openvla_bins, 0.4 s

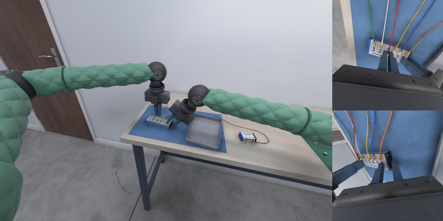R 23 64 668, -52 59 62, 77 64 3, 23. L -41 14 687, 0 85 53, 96 15 -24, 5. Camera 433, 0 -85 -53

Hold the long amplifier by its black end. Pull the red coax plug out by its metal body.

128 128 128 129 128 128 30 128 122 125 128 128 128 1
